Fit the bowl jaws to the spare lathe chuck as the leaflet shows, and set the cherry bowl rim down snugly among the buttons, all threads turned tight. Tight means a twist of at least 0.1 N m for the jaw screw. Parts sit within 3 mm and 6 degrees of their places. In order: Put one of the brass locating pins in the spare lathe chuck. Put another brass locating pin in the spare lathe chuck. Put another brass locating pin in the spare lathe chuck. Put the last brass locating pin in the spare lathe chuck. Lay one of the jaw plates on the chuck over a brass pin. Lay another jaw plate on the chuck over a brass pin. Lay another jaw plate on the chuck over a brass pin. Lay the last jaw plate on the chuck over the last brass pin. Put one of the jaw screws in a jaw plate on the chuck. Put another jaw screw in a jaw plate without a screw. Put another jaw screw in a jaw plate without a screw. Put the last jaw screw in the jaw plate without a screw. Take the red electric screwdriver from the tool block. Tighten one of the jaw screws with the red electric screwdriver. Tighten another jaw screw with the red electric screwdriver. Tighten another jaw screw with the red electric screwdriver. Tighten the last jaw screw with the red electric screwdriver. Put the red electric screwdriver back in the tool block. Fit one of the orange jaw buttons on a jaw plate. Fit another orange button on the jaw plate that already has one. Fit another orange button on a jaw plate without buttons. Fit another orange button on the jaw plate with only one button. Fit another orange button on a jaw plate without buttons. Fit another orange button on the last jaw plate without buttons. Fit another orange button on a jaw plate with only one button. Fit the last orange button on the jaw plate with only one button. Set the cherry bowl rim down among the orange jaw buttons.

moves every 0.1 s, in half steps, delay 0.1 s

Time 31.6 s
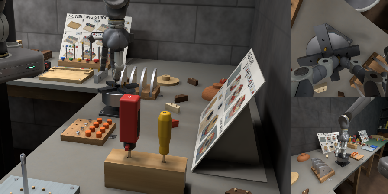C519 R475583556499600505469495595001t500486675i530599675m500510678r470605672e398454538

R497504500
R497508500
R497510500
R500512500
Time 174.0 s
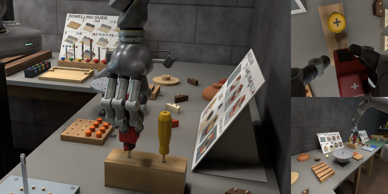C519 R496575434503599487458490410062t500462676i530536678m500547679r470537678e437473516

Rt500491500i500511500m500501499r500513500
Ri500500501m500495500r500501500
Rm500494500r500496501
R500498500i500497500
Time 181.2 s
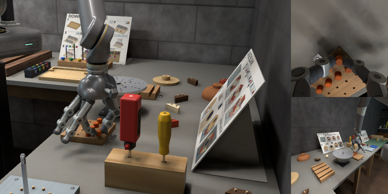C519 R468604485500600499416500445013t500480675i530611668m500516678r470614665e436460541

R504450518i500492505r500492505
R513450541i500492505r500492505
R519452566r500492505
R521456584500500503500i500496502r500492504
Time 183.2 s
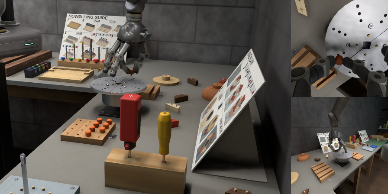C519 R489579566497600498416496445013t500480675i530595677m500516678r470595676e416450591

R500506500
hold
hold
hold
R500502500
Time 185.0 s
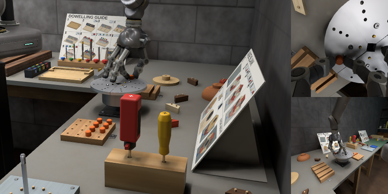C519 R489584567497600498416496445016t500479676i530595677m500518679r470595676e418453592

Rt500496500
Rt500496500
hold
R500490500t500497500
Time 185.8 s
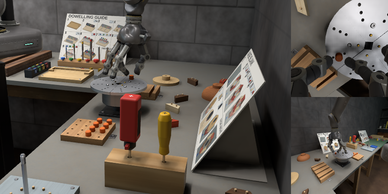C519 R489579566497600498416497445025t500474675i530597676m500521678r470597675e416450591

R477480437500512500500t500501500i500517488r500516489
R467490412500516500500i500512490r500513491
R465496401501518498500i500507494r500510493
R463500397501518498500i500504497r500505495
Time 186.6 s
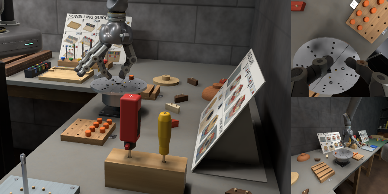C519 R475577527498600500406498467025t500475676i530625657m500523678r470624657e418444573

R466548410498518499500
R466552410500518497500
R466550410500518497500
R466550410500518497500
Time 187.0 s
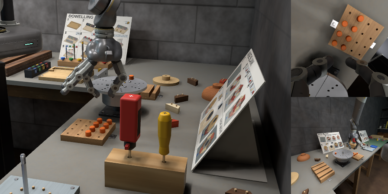C519 R467588507499600500402499481025t500475676i530625657m500523678r470624657e427450561

R467552412498516499500
R474552427498514499500
R481550447500512497500
R488544469
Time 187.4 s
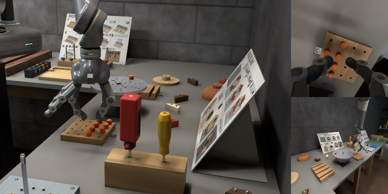C519 R461600489499600500400499493025t500475676i530625657m500523678r470624657e435458548

R494534488498502499500
R498524499
R500512500
R500504500
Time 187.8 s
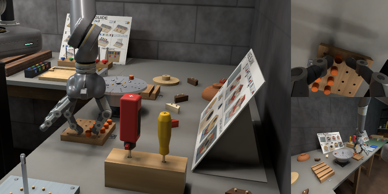C519 R460607486500600500400500494025t500475676i530625657m500523678r470624657e438461545

hold
hold
hold
hold
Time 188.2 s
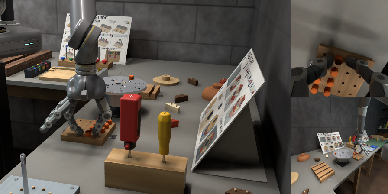C519 R460607486500600500400500494025t500475676i530625657m500523678r470624657e438461545

Rt500504500m500497500
R502500501t500505500m500496500
Rm500496500
Rt500505500m500496500
Rt500505500m500496500
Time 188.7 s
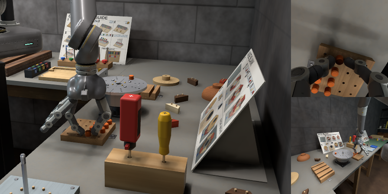C519 R460607487500600500400500494016t500480676i530625657m500519678r470624657e438461545

Rt500499500m500499500
Rt500503499i500499501m500495498r500499501
R498500499t500506497i500495504m500490496r500493506
R498498499t500510496i500492507m500486494
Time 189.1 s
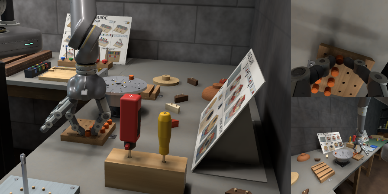C519 R460607486500600500400500494014t500480676i530623658m500517677r470623659e438461545

R500484500i500493506m500487495r500492506
R502468501i500492506m500487495r500492506
R504456508i500492506r500492506
R509450519i500492506r500492505
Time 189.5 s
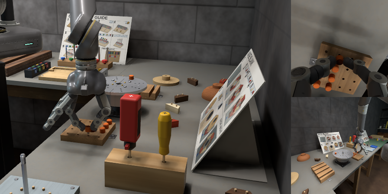C519 R460601487500600500400500494013t500481675i530613666m500517677r470613666e435458548

R521448542500498503500i500492505r500492505
R536448563i500494504r500492505
R545450579500496503500i500497502r500492505
R547452585i500496502r500492504
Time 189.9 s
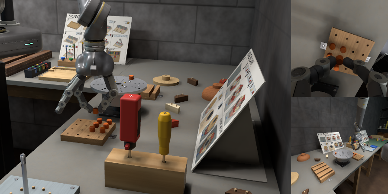C519 R467589500499600500400499492013t500481675i530606671m500517677r470603672e429452560

R549450587499496502500i500498501
R549452587r500496502
R549458589500496503500i500497501r500496502
R549468589
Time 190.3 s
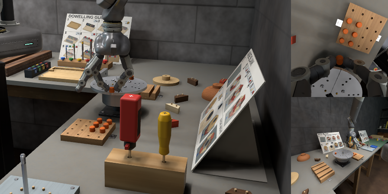C519 R478578520498600499401498490013t500481675i530603673m500517677r470597676e423449574

R552480592500496503500
R553492594i500496502r500499500
R553500594502496501500i500495502
R551502590502496501500
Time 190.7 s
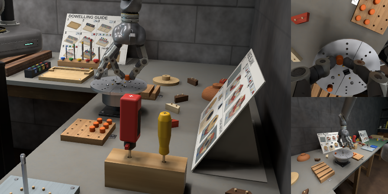C519 R490576541497600499401496488013t500481675i530598675m500517677r470594677e422452584

R543508575
R531514557500498500500
R517518532
R506518509
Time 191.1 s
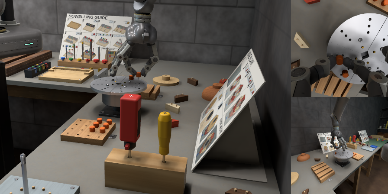C519 R497579554496600498401495486013t500481675i530595676m500517677r470594676e424457590

R502512501
hold
hold
R498500499
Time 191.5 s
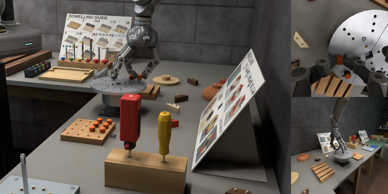C519 R497580554496600499401496486013t500481675i530595676m500517677r470594676e425458590

hold
hold
R500504500
R500508500
R500512500
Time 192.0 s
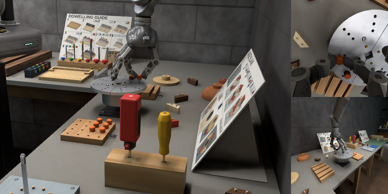C519 R497581554496600499401496486013t500481675i530595676m500517677r470594676e425458590

R500512500
R500512500
R500510500
R500506500
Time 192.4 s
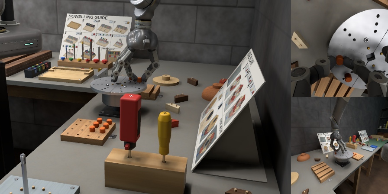C519 R497584554496600499401496486013t500481675i530595676m500517677r470594676e426460591

hold
hold
Rt500505499m500493498
Rt500501500m500499500
Rt500498500m500501500
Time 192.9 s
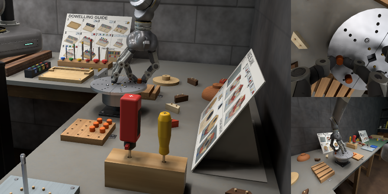C519 R497584554496600499401496486013t500481675i530595676m500517677r470594676e426460591

Rt500497500m500502500
Rt500496500m500503500
Rm500502499
Rt500497500
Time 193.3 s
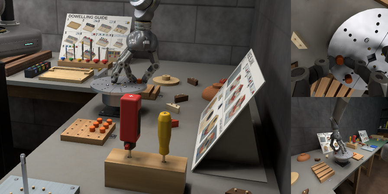C519 R497584554496600499401496486018t500479675i530595676m500520678r470594676e426460591

hold
R498492499t500498500
R498478496t500498500
R492468484500496500500i500512494r500513494
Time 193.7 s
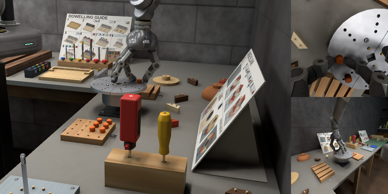C519 R497582554496600499401496486022t500476675i530595676m500521677r470594676e425458590

R482470463500492500500i500517491m500501501r500520489
R474480437501488498500i500517490r500523486
R464490416503484500500t500499501i500516489m500501501r500515489
R457500405501482498500i500513490r500511491
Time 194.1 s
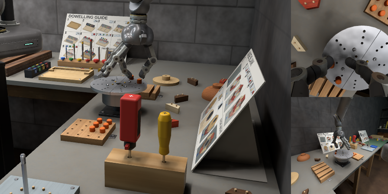C519 R491577541497600499403497477024t500475675i530615665m500522678r470619662e423452582

R457508403501482498500i500509492
R455520404500482500500i500505496r500508493
R458538408500482500500r500505496
R461550413500482497500i500501499r500505496
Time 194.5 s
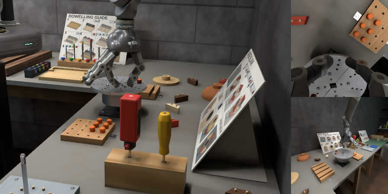C519 R482582520498600500407498463025t500475676i530625657m500523678r470623659e426450569

R461554413500482497500
R461554413501482498500i500501499
R462556416501484498500i500504496
R467556430500486497500r500502498
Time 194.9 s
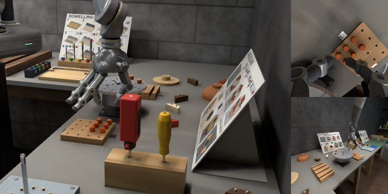C519 R474593503499600500413499451025t500475676i530621660m500523678r470623658e430453558

R476554451498490499500
R487546471498494499500
R495536487
R500524497
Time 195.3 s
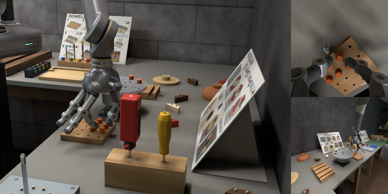C519 R470605493500600500416500445025t500475676i530622660m500523678r470623659e436460545

R499512502
R499504502500500500500
hold
R500500500
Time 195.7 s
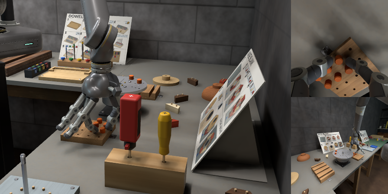C519 R470607493500600500416500445025t500475676i530622660m500523678r470623659e437461544

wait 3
Rt500505500i500503497m500496500r500502498
R503500500t500506500m500495500
Rm500495500
R500500500t500506500m500495500
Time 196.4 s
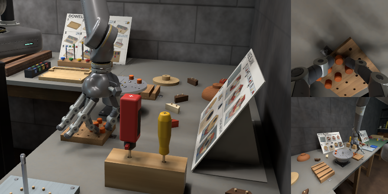C519 R470607493500600500416500445018t500479676i530621660m500519678r470622659e437461544

Rt500501500m500499500
Rt500504498i500503498m500494497r500502498
Rt500507497i500499501m500488495r500498502
Rt500510496i500494505m500485494r500494505
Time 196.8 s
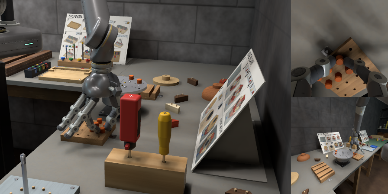C519 R470607493500600500416500445015t500480676i530622660m500518678r470621660e437461544

R500496500i500492506r500492507
R500484500i500491507r500492506
R499468502i500493505r500493505
R503452507i500492505r500494504
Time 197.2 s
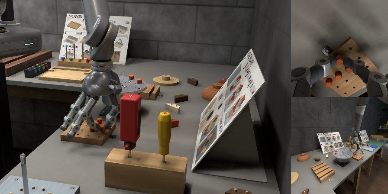C519 R470603493500600500416500445013t500481676i530612667m500517678r470611668e435458546

R509444519
R521438542499500502500i500495503r500496503
R533434563i500494503r500496502
R541434576
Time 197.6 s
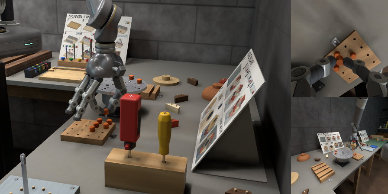C519 R473592500500600500416500446013t500481676i530605671m500517678r470607671e431453552

R542436582498500503500i500495503r500499500
R543444585i500495502r500497501
R546456590r500495502
R550474592500500503500
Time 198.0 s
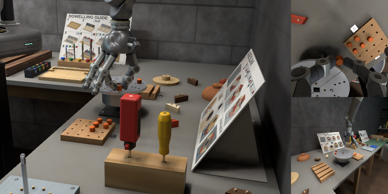C519 R484577521499600498416498446013t500481676i530597675m500517678r470601673e423447568

R548492591499498504500i500497501r500494503
R542506579
R531514559e512524535
R516518533e511520523
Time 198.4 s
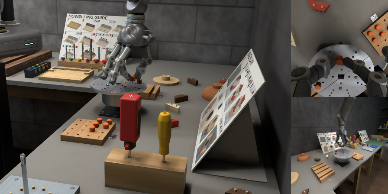C519 R493577538497600497417496445013t500481676i530595676m500517678r470596676e424452578

R506518512e510512507
R502512501e507506500
R500506500e504502498
Re501500498
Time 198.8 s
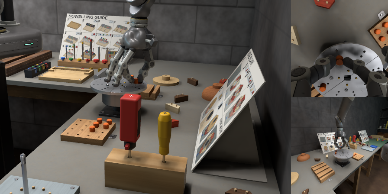C519 R494580540497600498417496445013t500481676i530595676m500517678r470595676e426453579

hold
hold
R500504500
R502508501
R502512501
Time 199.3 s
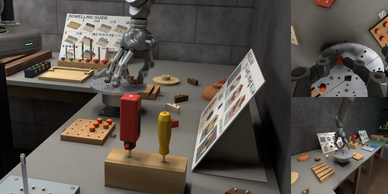C519 R494581540497600498417496445013t500481676i530595676m500517678r470595676e426454579

R500512500
R498512499
R498510499
R500506500
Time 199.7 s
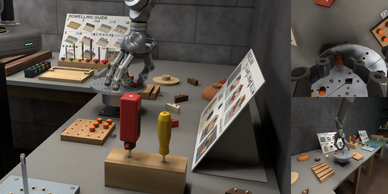C519 R494584540497600498417496445013t500481676i530595676m500517678r470595676e427455579

hold
hold
Rt500505499m500493498
Rt500499500m500499500
Rt500498500m500501500
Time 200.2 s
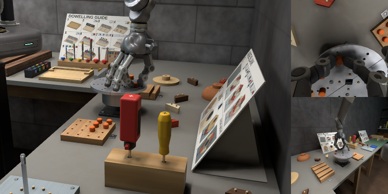C519 R494584540497600498417496445013t500481676i530595676m500517678r470595676e427455579

Rt500497500m500502500
Rt500496500m500503499
Rt500496500
Rt500496500
